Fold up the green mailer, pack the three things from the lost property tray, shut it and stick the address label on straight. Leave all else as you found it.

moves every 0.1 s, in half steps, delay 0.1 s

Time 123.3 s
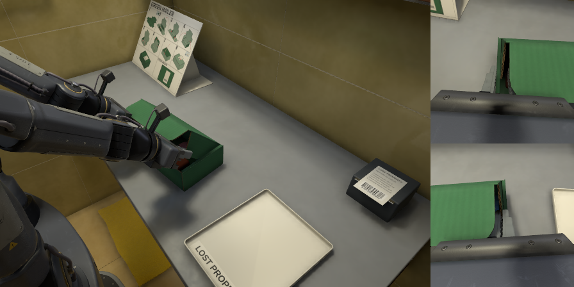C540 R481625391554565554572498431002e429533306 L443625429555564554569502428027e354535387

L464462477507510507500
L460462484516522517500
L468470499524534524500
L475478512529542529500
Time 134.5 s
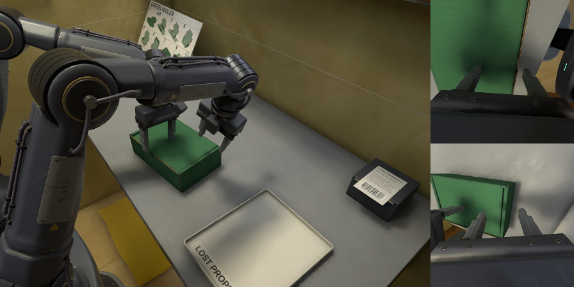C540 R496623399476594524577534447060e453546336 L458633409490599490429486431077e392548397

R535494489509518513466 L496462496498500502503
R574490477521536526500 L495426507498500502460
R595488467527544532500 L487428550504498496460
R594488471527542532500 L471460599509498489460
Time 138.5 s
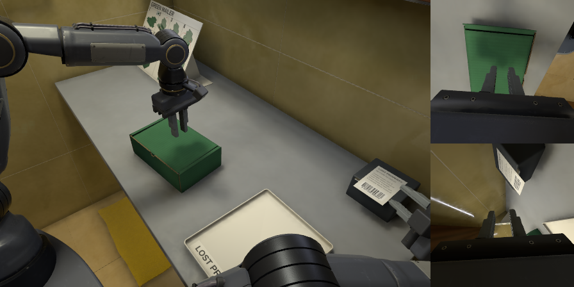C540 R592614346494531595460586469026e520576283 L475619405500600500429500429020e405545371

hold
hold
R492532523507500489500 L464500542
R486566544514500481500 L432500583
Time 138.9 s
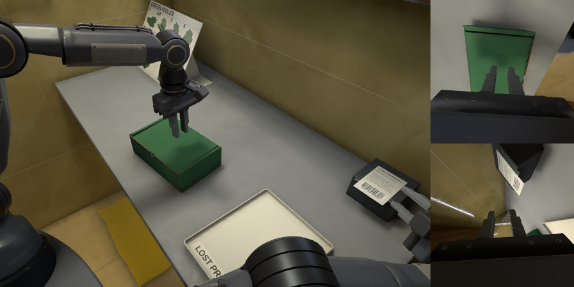C540 R592614346494530595461587470026e520577282 L475619405500600500429500430020e406545371

R485574552516500478500 L417500602
R489562549516502480500 L419500598
R497548551511502487500 L419498598
R501534554 L423498594
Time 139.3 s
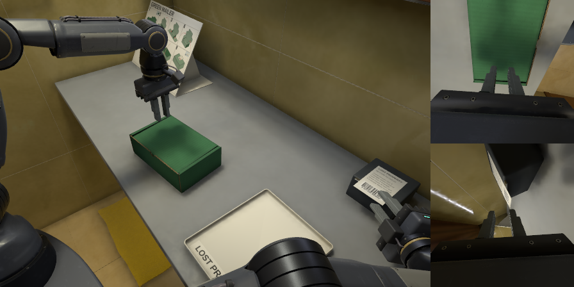C540 R590630357498520598474595481026e522581285 L458620426500600499429500430020e398545378

R503518548 L449498559
R499510536500500500474
R500502518
hold
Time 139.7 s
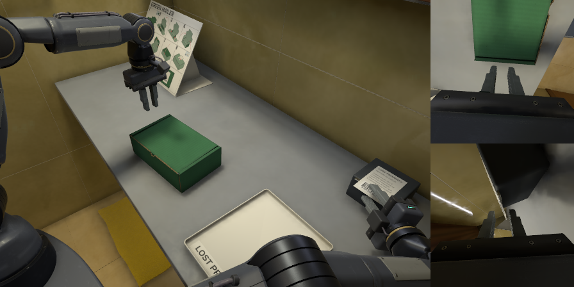C540 R591634366498519598475595481025e523588290 L450619437500600499429500430020e395547382

L498500498
R498498498
hold
hold
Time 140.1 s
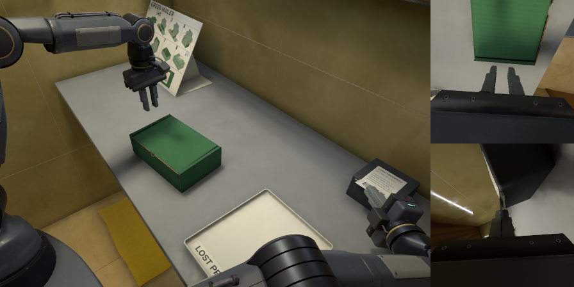C540 R591633366499518598476595482000e523588290 L450620437500600500429500429020e395547382

hold
R496506496
R489498493
R483490488
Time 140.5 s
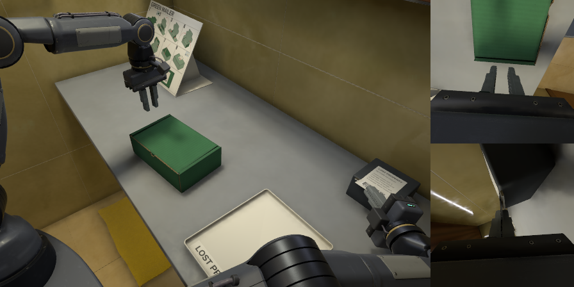C540 R591633366499518598476595482000e523588290 L450620437500600500429500429020e395547382

R472474479
R469456475e477448492
R468446477
R464440479
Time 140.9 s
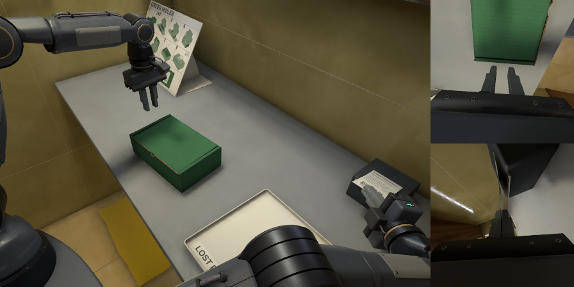C540 R586627362499519598475595482000e520580288 L450619436500600500429500429020e395547382

R455446488
R444460501500498500500
R422476522500496500500
R401488536
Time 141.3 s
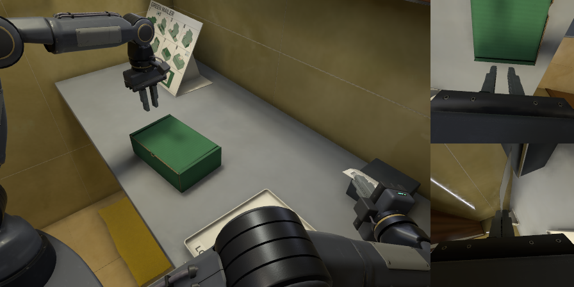C540 R576617361498519598475595481000e513567285 L450620437500600500429500429020e395547382

R386494545500496500500
R380496548500494498500e452454505
R380500548
R380498550500496500500
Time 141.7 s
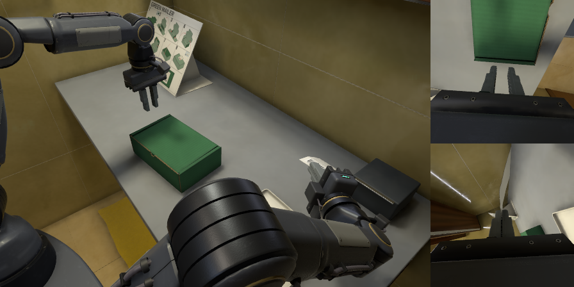C540 R552616371496519598476595481000e503556284 L450620437500600500429500429020e395547382

R378498550500496500500
R380498550500494500500
R378498550
R380498548500496500500
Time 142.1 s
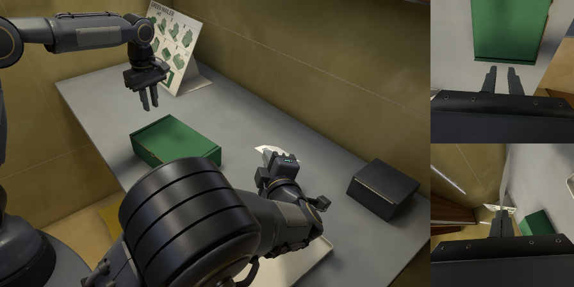C540 R527616382493519598477595480000e495549284 L450620437500600500429500429020e395547382

R380498548500496500500
R380498548500494500500e468488525
R378498550
R378498550500496500500
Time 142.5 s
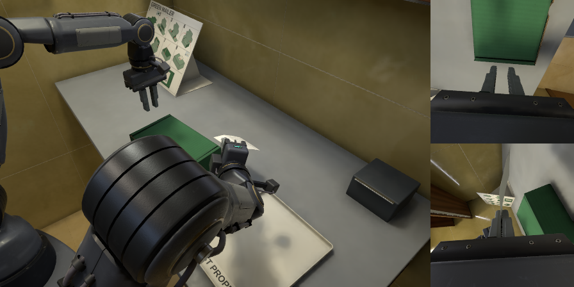C540 R502616392490519598478595479000e488546287 L450620437500600500429500429020e395547382

R378500548500496500500
R384498547500496500500
R384498547500496500500
R390498543500496500500
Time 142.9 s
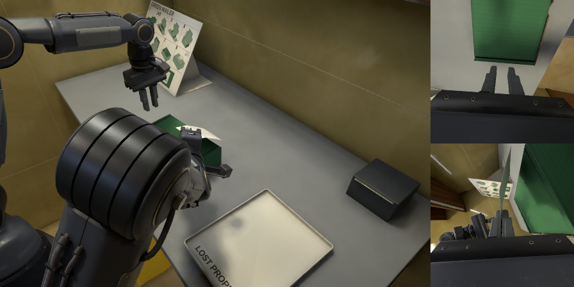C540 R476616403487519597478595479000e481544295 L450620437500600500429500429020e395547382

R428498527
R477498508
R500498498
hold
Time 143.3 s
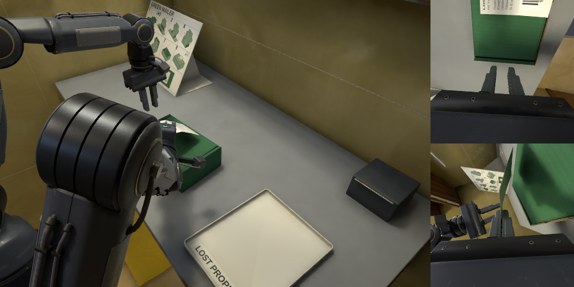C540 R464616408486519597479595478000e474544302 L450620437500600500429500429020e395547382

hold
hold
R502498496 L500498498
R504498496
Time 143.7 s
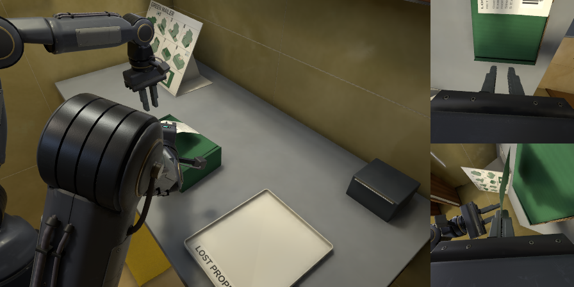C540 R464616408486519597478595478000e474544302 L450620437500600500429500429020e395547382

hold
L500498496
hold
L500498498
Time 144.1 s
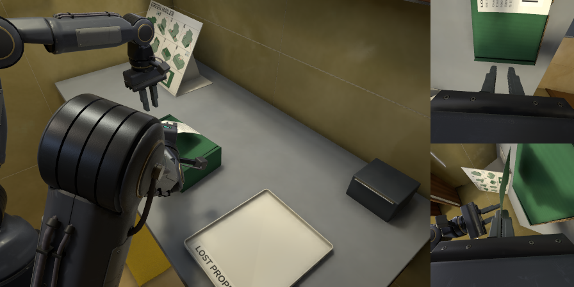C540 R465616408486519597479595478000e474544301 L450620437500600500429500429020e395547382

R500504498498500502500 L515500489
R502518498495500507500 L553502465
R502530496493500509500 L587504443
R501534494491500511500 L597506438e561512482
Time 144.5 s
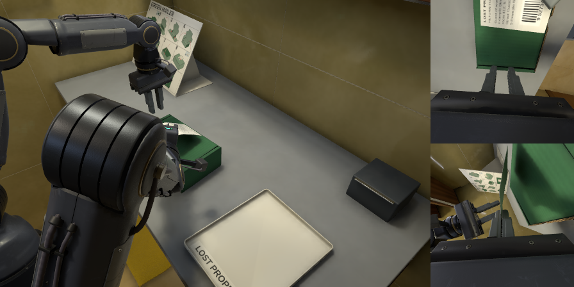C540 R465619408485521597476594476000e475544302 L457620432500600499429500429020e397547382

R495532492489498511500 L585512442502498500500
R491530489487498511500 L569524443
R489532489485500513500 L552540451500500500500
R491532489487500513500 L529548469
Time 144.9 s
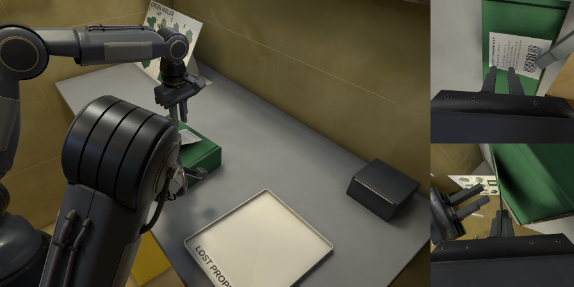C540 R464626406483528594468589468000e477546304 L474624420500600500430500429020e409550378

R493526493489500511500 L513548485
L504538496
L498526498
R498498498 L498516498
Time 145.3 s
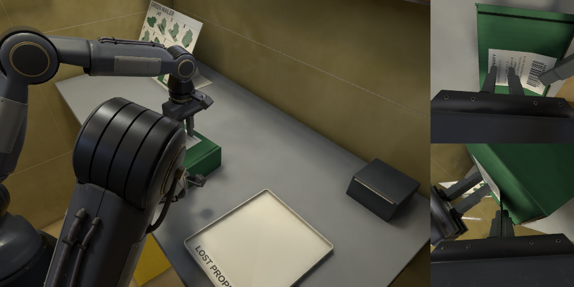C540 R463630405481533593462585462000e479548305 L477634417500600500430500429020e413552378

R498498498500500500514 L498510498
hold
R496494496
R496490496
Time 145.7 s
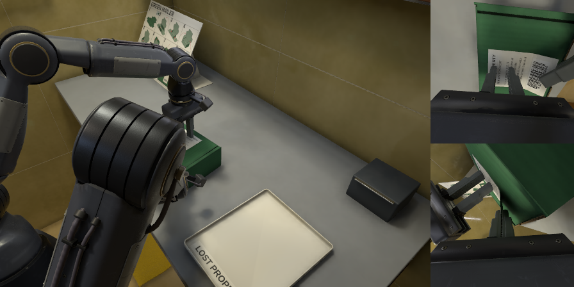C540 R463630405481533593462585462000e479548305 L477634417500600500430500429020e413552378

R490482483 L498502496
R481466454 L493484495
R481450426 L480468478
R491436408 L451466448
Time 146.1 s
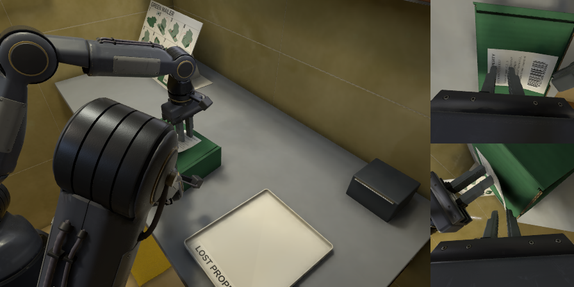C540 R461626399481533593462585462014e477545300 L476633417500600500430500429020e412552378

R501430405498500500540 L435484434
R510430419493500507540 L451506450
R516436438489498511532 L478520478
R519444452489500511500 L493522495
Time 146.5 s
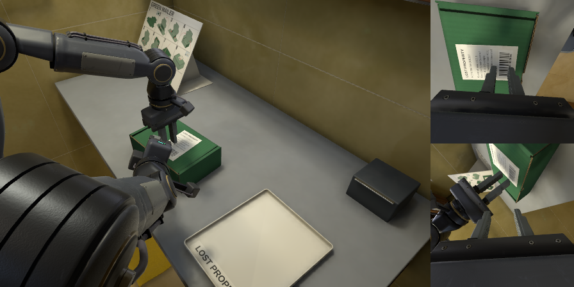C540 R461611381480535591460582460050e475538273 L466631406500600500429500429020e401544373

R518450458489500511500 L498518498
R511464469493500507500 L498514498
R504484483 L498510500
L498506500
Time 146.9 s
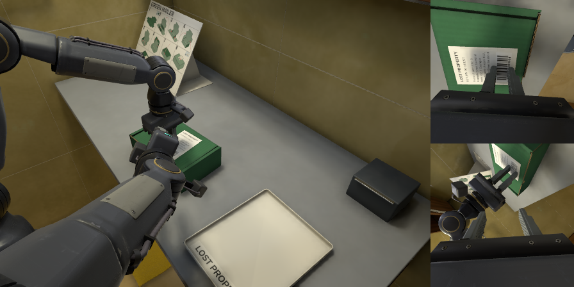C540 R465602373477539589455577455060e471538256 L466635406500600500430500429020e402544373

hold
L496484502
L494450505500500500540
L483432512500494500500
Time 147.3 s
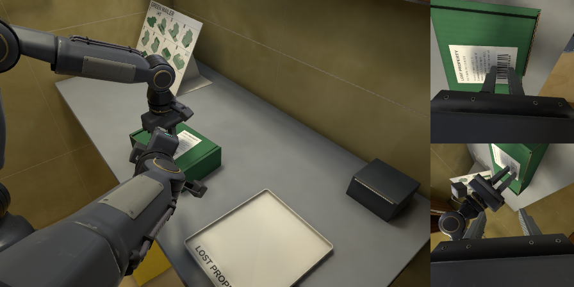C540 R465603373477539589455577455060e471538255 L465633406500600500430500429020e401544373

R498498498 L466436525500484500500
L446446543500476500500
L431446559500470500500
L420442568500464500500
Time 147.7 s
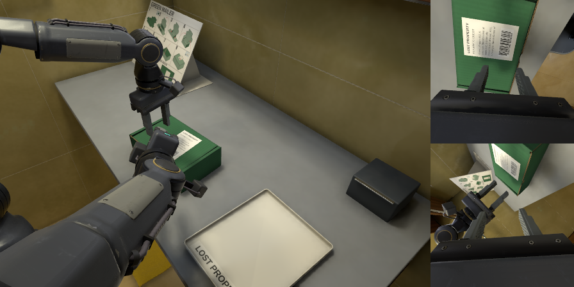C540 R465602373477539589455577455060e471538255 L457620413500600500439500421057e394542372

L420442568500464500500e466494499
L437454552500472500500
L472480521
hold
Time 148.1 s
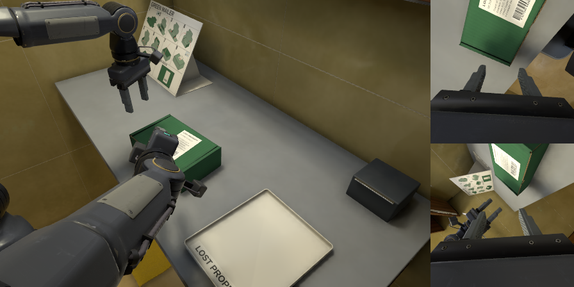C540 R465602374477539589455577455060e471538255 L443609426501600500458500409060e386540372

hold
hold
hold
R498500498
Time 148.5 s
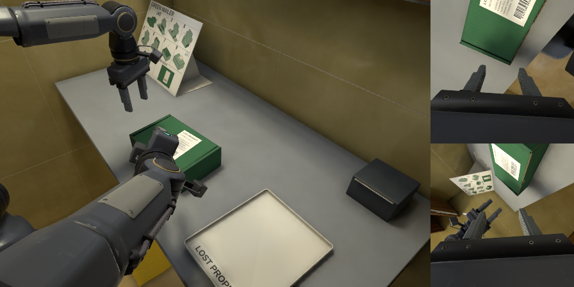C540 R465602374477539589455577455060e471538255 L443610426500600500458500409060e386540372

R496500498
hold
hold
hold
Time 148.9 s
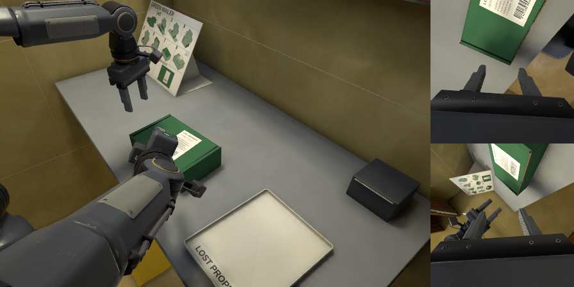C540 R465603374477539589455577455060e471538255 L443610426500600500458500409060e386540372

hold
hold
hold
hold
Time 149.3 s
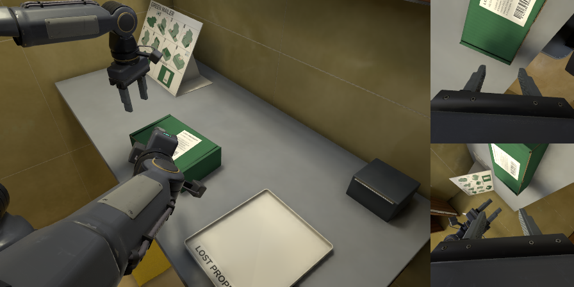C540 R465603374477539589455577455060e471538255 L443610426500600500458500409060e386540372

hold
hold
hold
hold
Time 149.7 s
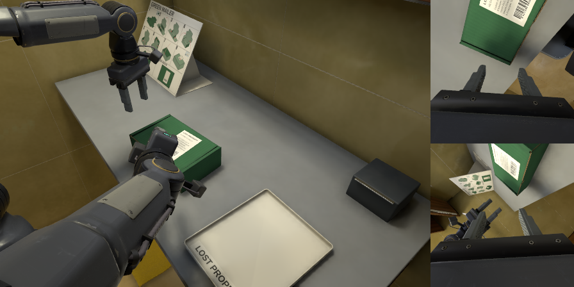C540 R465603374477539589455577455060e471538255 L443610426500600500458500409060e386540372

hold
hold
hold
hold
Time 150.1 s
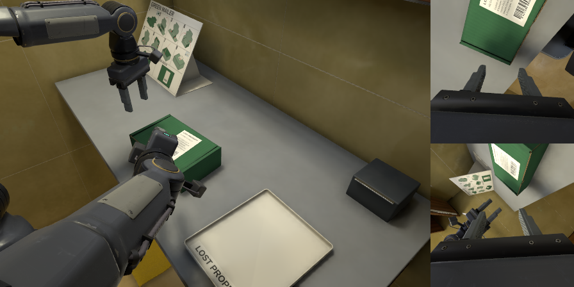C540 R465603374477539589455577455060e471538255 L443610426500600500458500409060e386540372

done
